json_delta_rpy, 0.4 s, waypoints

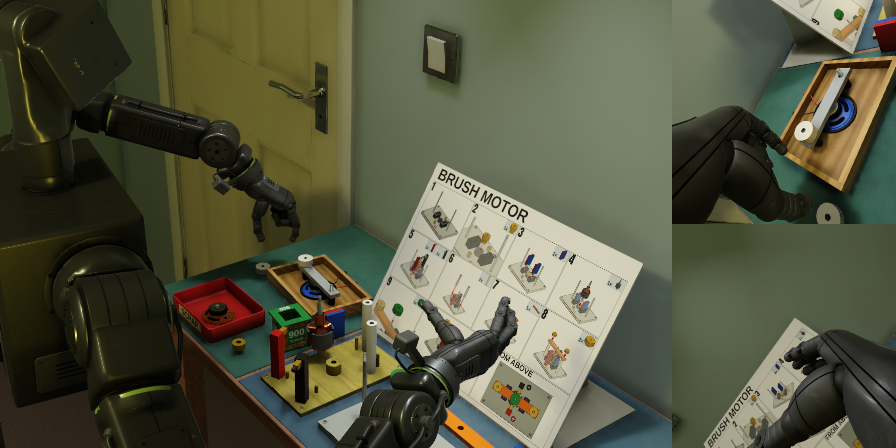R 505 -220 250, 42 89 16, 90 -43 1, 81, tips 13 -10 103, 18 89 104, 3 90 105, -11 90 102, -24 88 86. L 488 354 85, 0 0 -100, -90 44 0, 28, tips 13 -11 104, 13 -67 105, 5 -36 62, -8 -33 55, -18 -33 49. Base. Camera -99 -1059 884, 40 80 -45, 90 -45 0

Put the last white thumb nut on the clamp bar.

{"right": {"position": {"x": -0.1, "y": -0.1, "z": 0.0}, "rotation": {"roll": -0.1, "pitch": 0.1, "yaw": 0.0}}, "left": {"position": {"x": -16.4, "y": 21.8, "z": -21.4}, "rotation": {"roll": 0.0, "pitch": 0.2, "yaw": 24.9}, "thumb": {"thumb_x": 0.4, "thumb_y": -0.1, "thumb_z": -0.1}, "index": {"index_x": 0.0, "index_y": -0.9, "index_z": 0.0}, "middle": {"middle_x": 0.0, "middle_y": 0.0, "middle_z": 0.1}, "ring": {"ring_x": -0.1, "ring_y": -0.1, "ring_z": -0.8}, "little": {"little_x": 1.0, "little_y": 0.0, "little_z": 0.8}}, "base": {"forward": -0.1, "left": 0.0, "turn_left": 0.0}}
